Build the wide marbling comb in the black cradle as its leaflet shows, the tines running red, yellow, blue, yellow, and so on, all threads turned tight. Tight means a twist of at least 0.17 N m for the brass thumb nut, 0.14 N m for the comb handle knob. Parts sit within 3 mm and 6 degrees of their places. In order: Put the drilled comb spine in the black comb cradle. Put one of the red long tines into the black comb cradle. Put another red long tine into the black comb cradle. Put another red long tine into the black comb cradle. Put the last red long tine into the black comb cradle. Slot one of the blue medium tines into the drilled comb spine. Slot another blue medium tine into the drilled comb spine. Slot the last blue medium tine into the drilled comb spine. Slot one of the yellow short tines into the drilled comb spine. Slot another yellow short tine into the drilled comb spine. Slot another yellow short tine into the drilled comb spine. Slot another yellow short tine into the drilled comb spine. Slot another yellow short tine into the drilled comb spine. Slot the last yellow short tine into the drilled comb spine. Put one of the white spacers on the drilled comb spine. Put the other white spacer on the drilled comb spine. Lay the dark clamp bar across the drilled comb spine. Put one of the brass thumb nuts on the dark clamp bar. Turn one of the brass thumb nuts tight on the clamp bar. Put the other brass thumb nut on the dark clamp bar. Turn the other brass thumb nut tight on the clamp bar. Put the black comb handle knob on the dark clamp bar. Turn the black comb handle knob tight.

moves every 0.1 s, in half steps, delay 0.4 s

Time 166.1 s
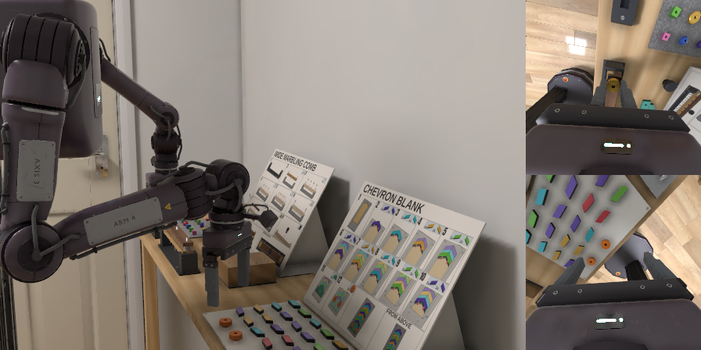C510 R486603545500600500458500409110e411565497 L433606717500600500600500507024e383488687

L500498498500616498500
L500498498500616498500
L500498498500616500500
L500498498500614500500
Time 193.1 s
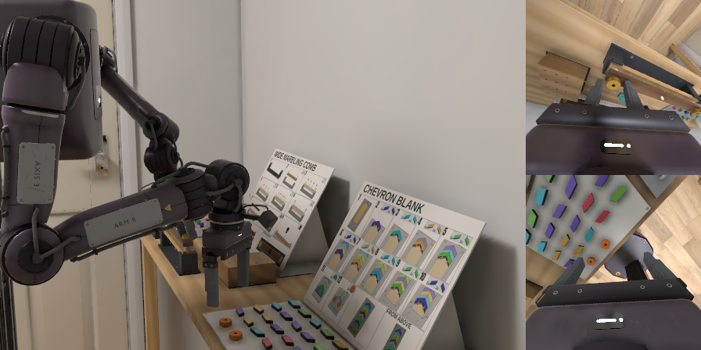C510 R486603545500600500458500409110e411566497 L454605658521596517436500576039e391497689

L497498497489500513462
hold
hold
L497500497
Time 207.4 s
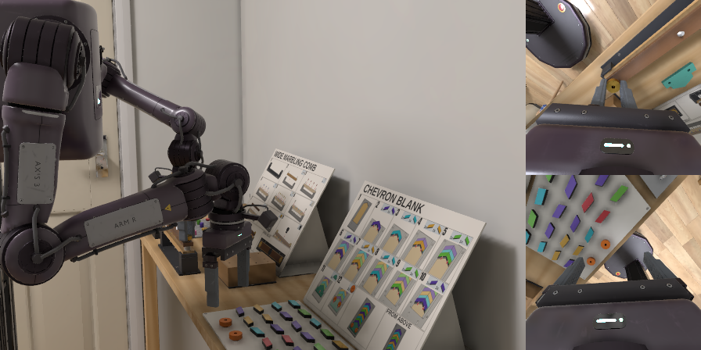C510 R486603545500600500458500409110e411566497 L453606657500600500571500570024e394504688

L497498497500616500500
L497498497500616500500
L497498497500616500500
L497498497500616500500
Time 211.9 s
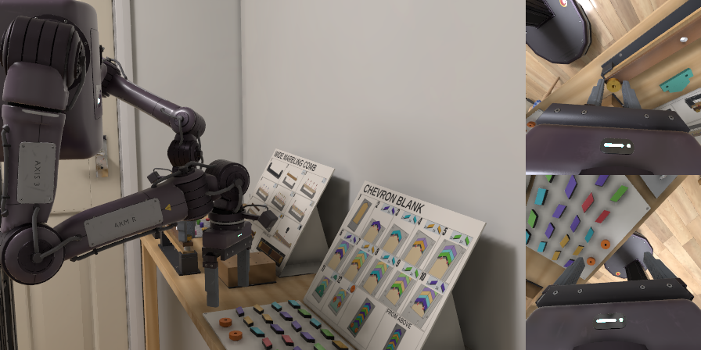C510 R486603545500600500458500409110e411566497 L453606657500600500504500600033e394504688

L500498498500432498500
hold
L498498499500498500500
hold
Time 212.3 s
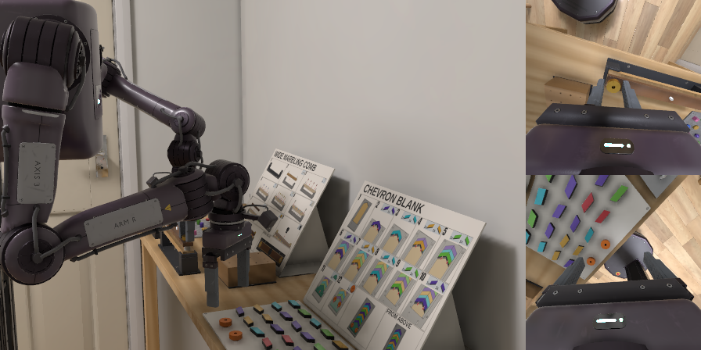C510 R486603545500600500458500409110e411566497 L453606657500600500434500575033e395504688

hold
L500498498500508500500
L500498498500550500500
L497498497500594500500
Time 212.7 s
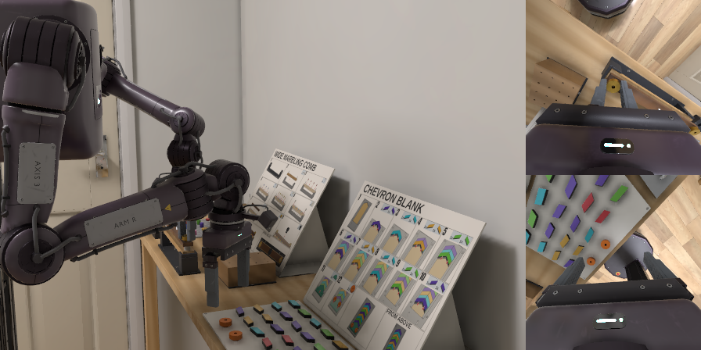C510 R486603545500600500458500409110e411566497 L453606657500600500427500568024e395503688

L497498497500612500500
L498498499500616500500
L500498498500616500500
L500498498500616500500
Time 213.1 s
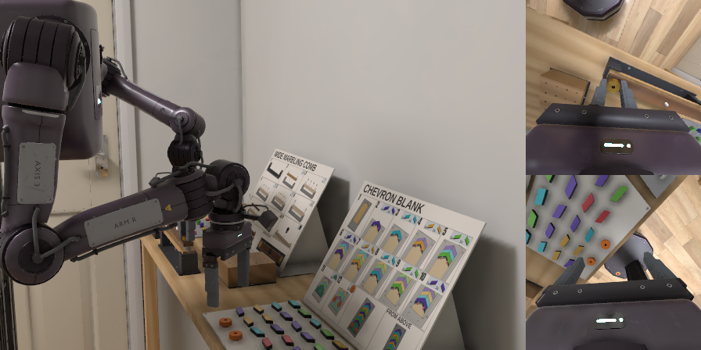C510 R486603545500600500458500409110e411566497 L453606657500600500457500590024e395503688

L500498498500618500500
L497498497502618500500
L497498497502616500500
L497498497500616500500
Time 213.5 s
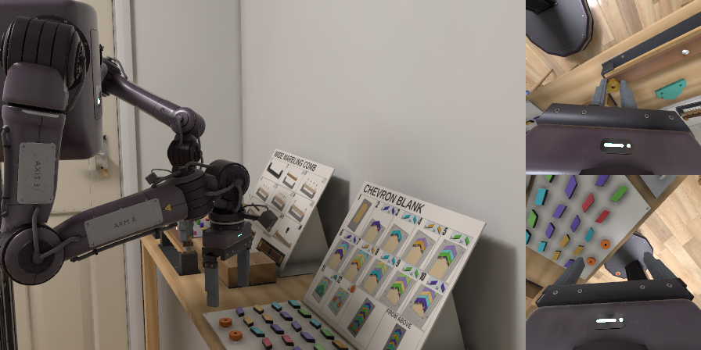C510 R486603545500600500458500409110e411566497 L453606657500600500544500590024e395503688

L499498496500616500500
L497498497500616500500
L497498497500618500500
L497498497500618500500
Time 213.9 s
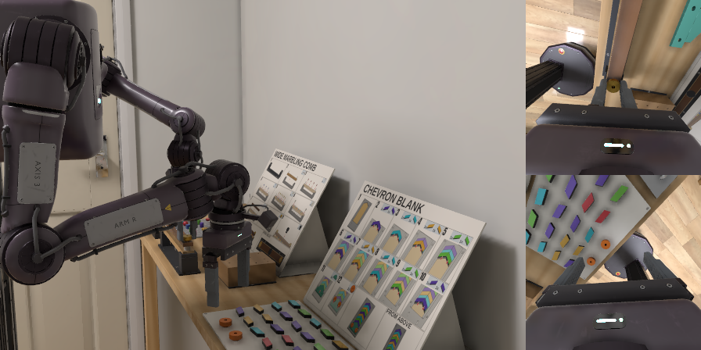C510 R486603545500600500458500409110e411566497 L453606657500600500599500510024e395503688

L497498497500616502500
L497498497500616502500
L497498497500616500500
L497498497500618500500
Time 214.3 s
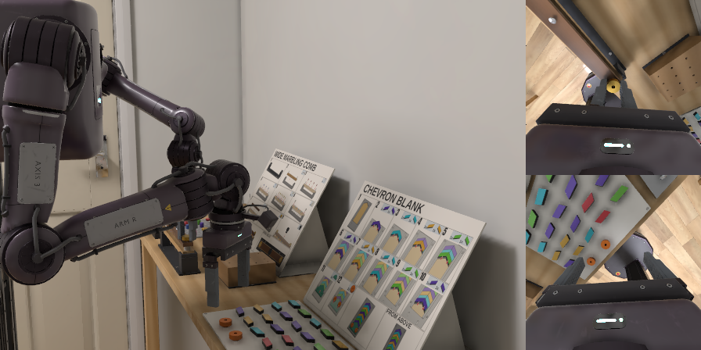C510 R486603545500600500458500409110e411566497 L453606657500600500570500428024e395503688

L498498499500616502500
L498498499500616502500
L498498499500616500500
L498498499500616500500
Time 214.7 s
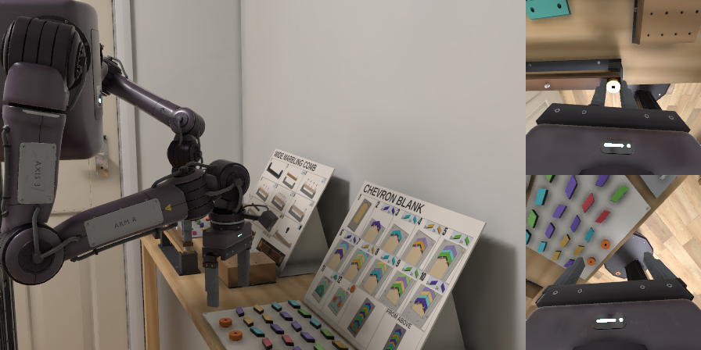C510 R486603545500600500458500409110e411566497 L453606657501600500498500400024e395503688

L498498499500616500500
L498498499500610500510
L498498499500568500509
L498498499500522502500
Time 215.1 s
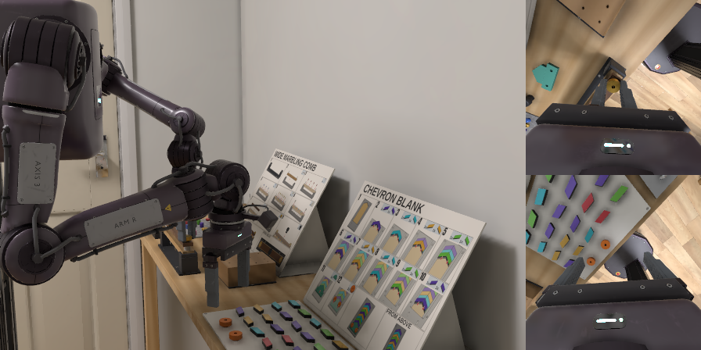C510 R486603545500600500458500409110e411566497 L453606657500600500421501439024e395503688

hold
L500498498500492500500
L500498498500450498500
L499498496500404498500
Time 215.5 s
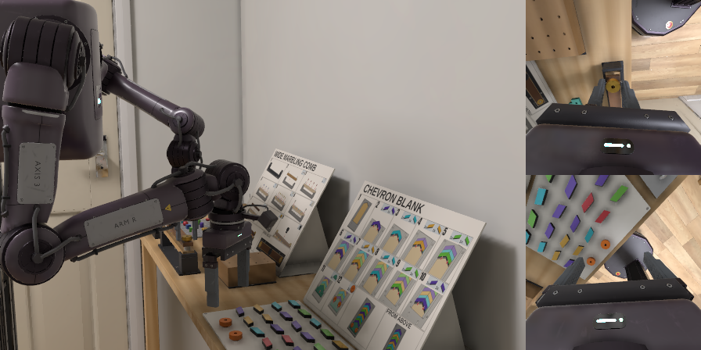C510 R486603545500600500458500409110e411566497 L453606657500600500401500487033e395503688

L499498496500386500500
L498500499500384500500
L498500499500384500500
L500498498500384500500
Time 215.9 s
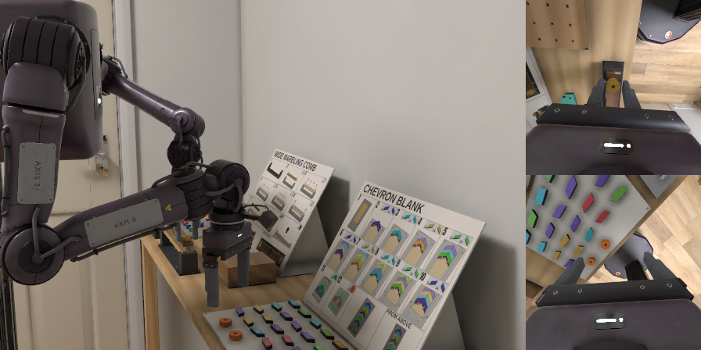C510 R486603545500600500458500409110e411566497 L453606657500600500419500442033e395503688

L500498498500384500500
L498498499500384500500
L497498497500384500500
L497498497502384500500e504498501
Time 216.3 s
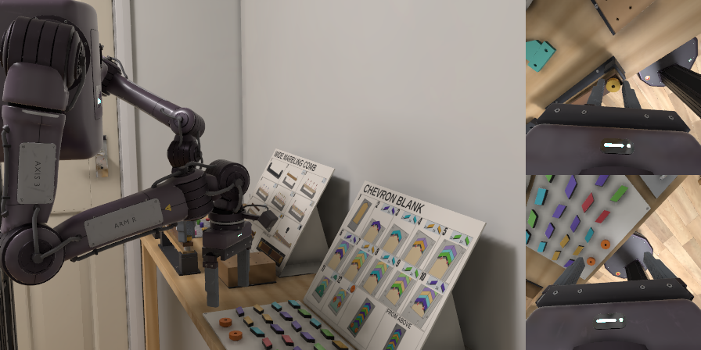C510 R486603545500600500458500409110e411566497 L453606657500600500495500400033e395503688

L500498498502384500500
L502498500500384500500
L498498499500384500500
L497498497500382500500
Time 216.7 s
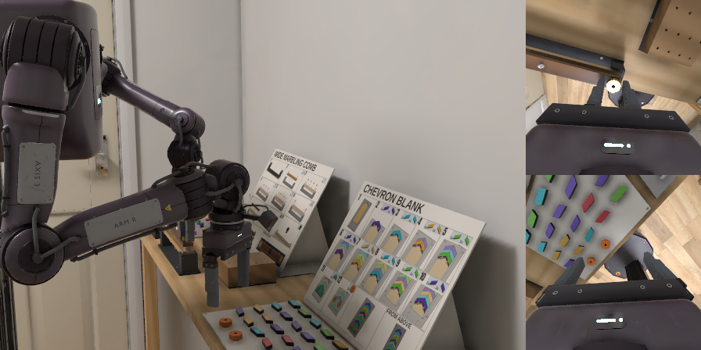C510 R486603545500600500458500409110e411566497 L453606657500600500567500426033e395503688

L497498497500382500500
L498498499500384500500
L500498498500384500500
L500498498500384500500
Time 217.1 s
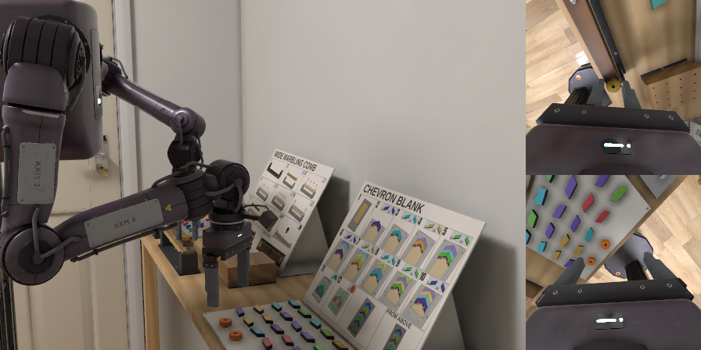C510 R486603545500600500458500409110e411566497 L453606657500600500600500507033e395503688

L498500499500384500500
L498500499500384500500
L500498498502384500500
L499498496500384500500
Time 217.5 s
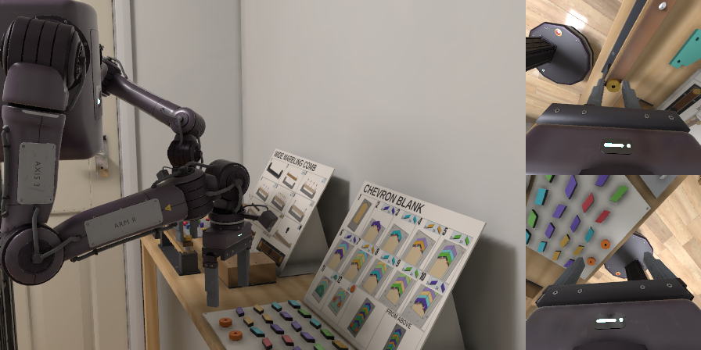C510 R486603545500600500458500409110e411566497 L453606657500600500557500582033e395503688

L497498497500384500500
L498498500500392500468
L500498498500432500500
L498498499
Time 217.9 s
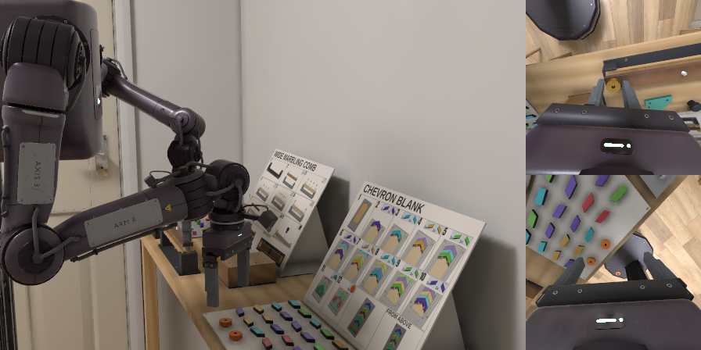C510 R486603545500600500458500409110e411566497 L453606657500600500471500596033e395504688

hold
hold
hold
hold
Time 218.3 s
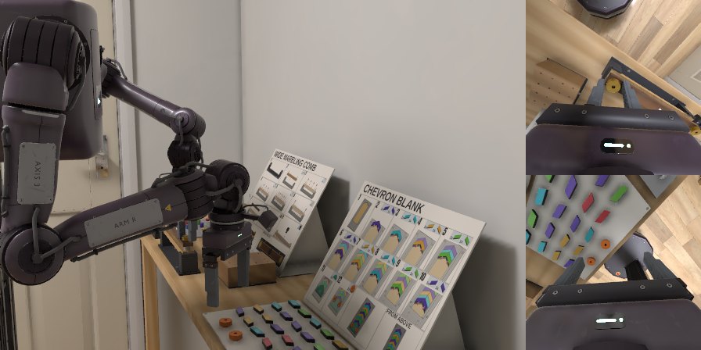C510 R486603545500600500458500409110e411566497 L453606657500600500427500568025e394504688

hold
L498498499500546500500
L498498499500594500500
L498498499500608500500
L499498496500610500500
L499498496500610500500
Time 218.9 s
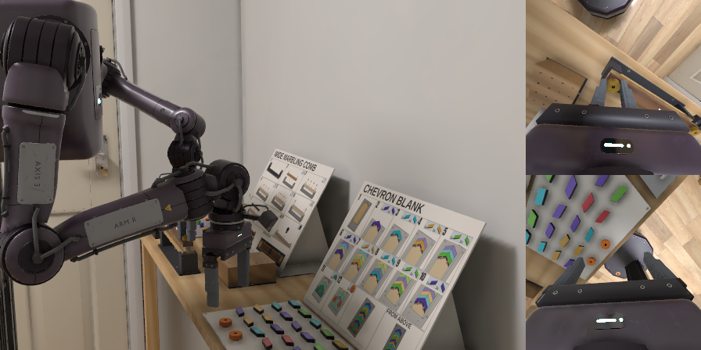C510 R486603545500600500458500409110e411566497 L453606657500600500446500584024e394504688

L498498499500610500500
L498498499500610500500
L498498499500610500500
L497498497500610500500
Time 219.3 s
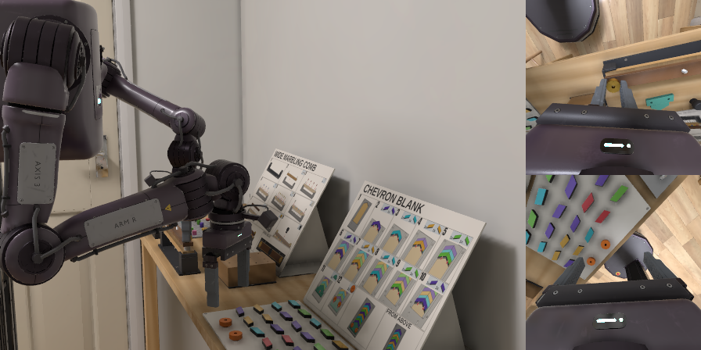C510 R486603545500600500458500409110e411566497 L453606657500600500517500599024e395504688

L497498497500610500500
L497498497500610500500
L497498497500610500500
L497498497500610500500
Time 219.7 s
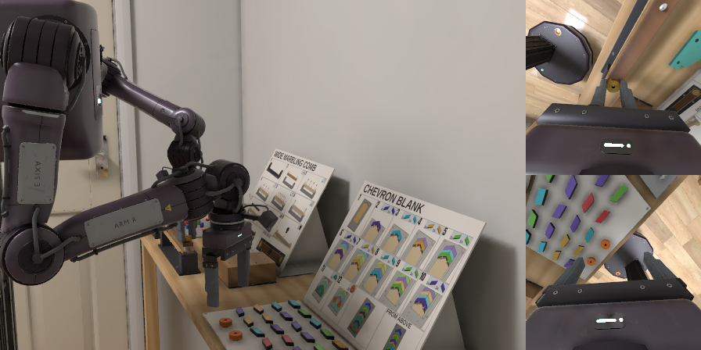C510 R486603545500600500458500409110e411566497 L453606657500600500590500543024e395504688

L497498497500610500500
L497498497500610502500
L497498497500610502500
L497498497500610500500
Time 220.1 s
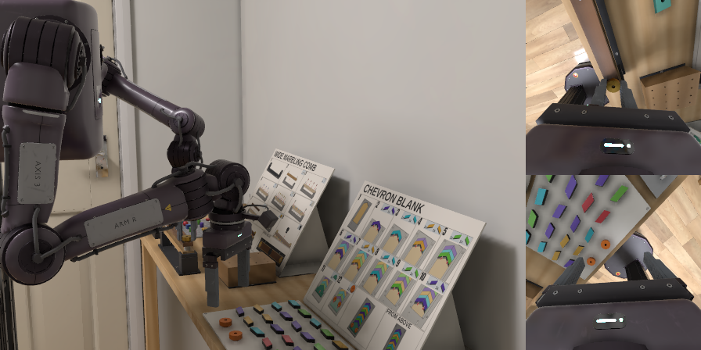C510 R486603545500600500458500409110e411566497 L453606657501600500595500470024e395503688

L497498497500610500500
L497498497500610502500
L498498499500610502500
L500498498500612500500
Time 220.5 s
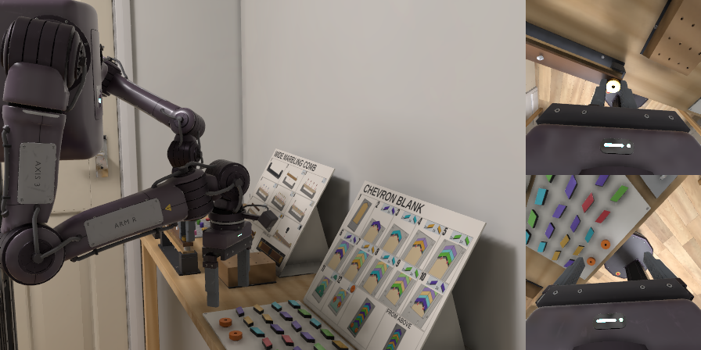C510 R486603545500600500458500409110e411566497 L453606657500600500541500409024e395503688

L500498498500612500500
L500498498500612500500
L499498496500606500500
L497498497500570500500
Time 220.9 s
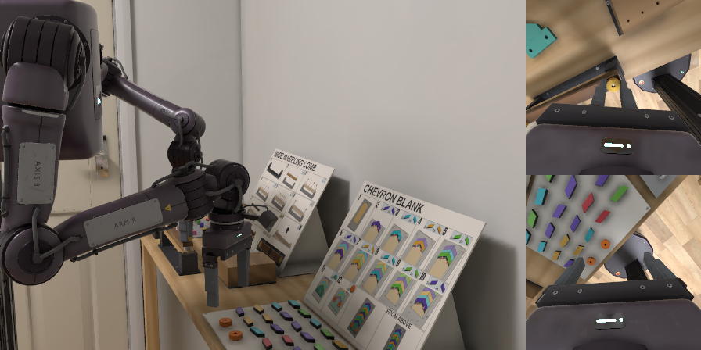C510 R486603545500600500458500409110e411566497 L453606657500600500450500414024e395503688

L498498499500534500500
L498498499500516500500
L497498497500510500500
hold
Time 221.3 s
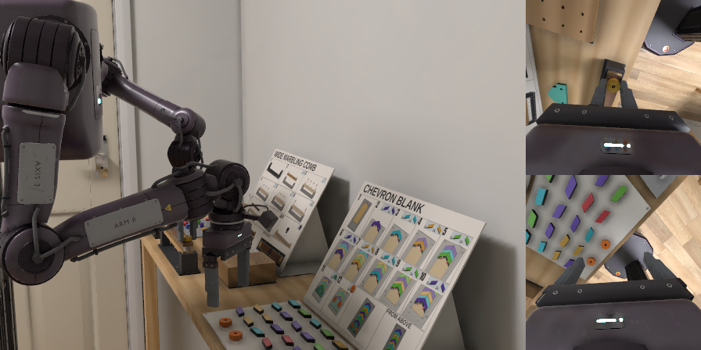C510 R486603545500600500458500409110e411566497 L453606657500600500408500460024e395503688

hold
L497498497500500500514
hold
hold
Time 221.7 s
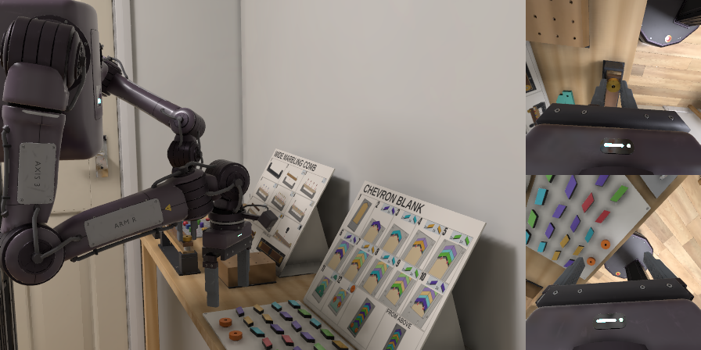C510 R486603545500600500458500409110e411566497 L453606657500600500406500465024e395503688

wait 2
L500498498
L500496500
L500482500
L500468502500498500509
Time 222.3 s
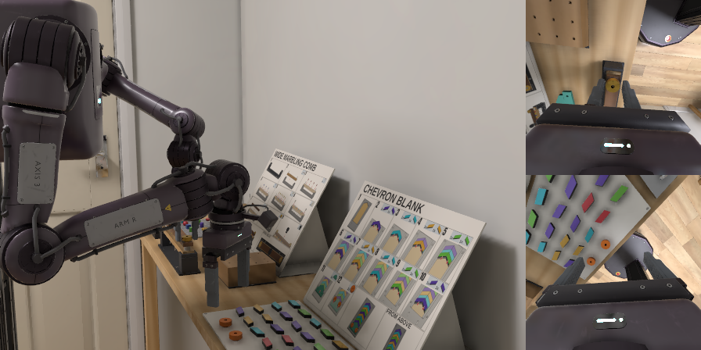C510 R486603545500600500458500409110e411566497 L453606657500600500406500465038e395503688

L504462516500486500500
L508466533500470500500
L513484559500448500500
L520502579500430500500
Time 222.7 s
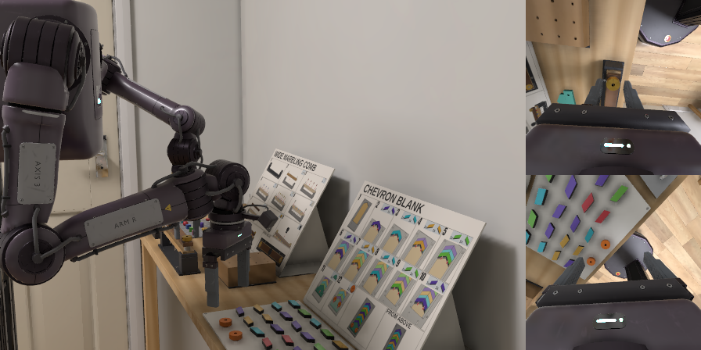C510 R486603545500600500458500409110e411566497 L453603657500600500407500464047e394501688

L523512591500420500500
L525512597500416500500
L527512596501414498500
L525512597502414500500e520520499
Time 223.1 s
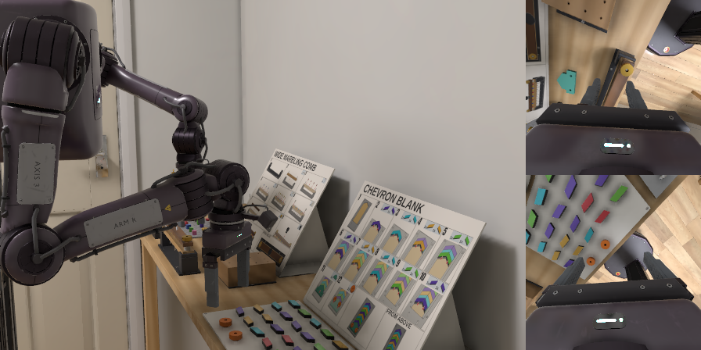C510 R486603545500600500458500409110e411566497 L457600673500600500432500427047e393498689

L525510597500414500500e528530497
L527510598502416500500e538540495
L523514597502416500500
L524512595502416500500
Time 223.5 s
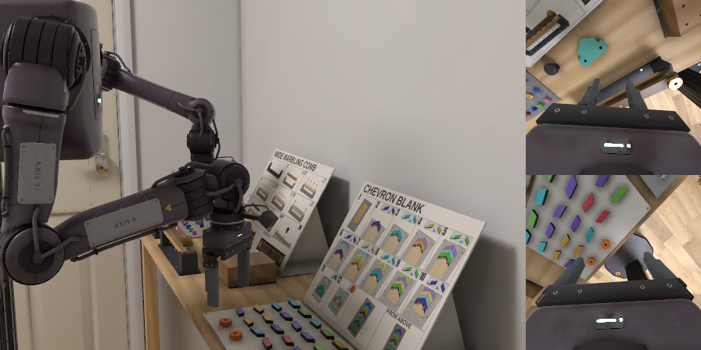C510 R486602545500600500458500409110e411566497 L464603695500600500492500400047e396501689

L518510580502420500500
L516512564502430500500
L511524545502456500500
L507534527502484500500
